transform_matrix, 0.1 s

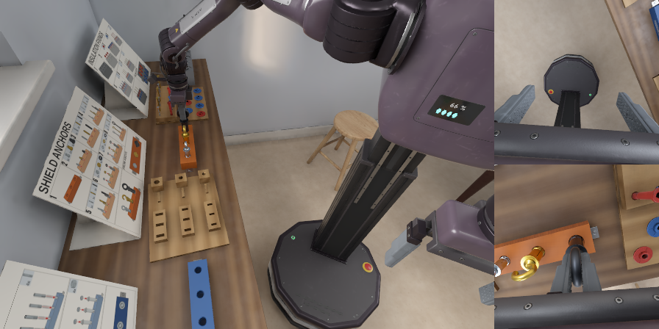R -59 -732 110, 0 0 -100, -91 -42 0, 11. L 375 -19 385, 0 0 -100, 0 -100 0, 110. Base. Camera 593 -226 730, -63 -22 -75, -39 92 5
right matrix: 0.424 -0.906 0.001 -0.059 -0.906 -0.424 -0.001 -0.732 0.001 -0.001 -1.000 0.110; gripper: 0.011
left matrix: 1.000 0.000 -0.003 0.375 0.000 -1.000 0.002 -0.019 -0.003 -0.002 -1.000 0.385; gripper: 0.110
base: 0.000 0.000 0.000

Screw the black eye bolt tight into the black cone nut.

right matrix: -0.034 -0.999 -0.001 -0.058 -0.999 0.034 0.000 -0.732 0.000 0.001 -1.000 0.105; gripper: 0.001
left matrix: 1.000 0.000 -0.001 0.375 0.000 -1.000 0.001 -0.019 -0.001 -0.001 -1.000 0.385
